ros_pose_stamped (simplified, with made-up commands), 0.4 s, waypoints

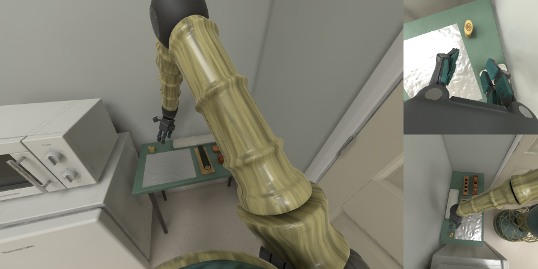R 855 -197 852, 26 21 -94, 61 -79 -1, 57. Head -31 35. Camera 126 -47 1376, 70 -42 -58, -51 -86 0
pose: {position: {x: 0.8553, y: -0.1973, z: 0.8522}, orientation: {x: -0.933, y: -0.317, z: -0.160, w: 0.060}}
gripper: {position: 0.0573}
head: {pan: -0.538, tilt: 0.616}

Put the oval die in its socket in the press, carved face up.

pose: {position: {x: 0.9208, y: -0.1124, z: 0.8154}, orientation: {x: -0.890, y: -0.421, z: -0.158, w: 0.078}}
head: {pan: -0.536, tilt: 0.615}
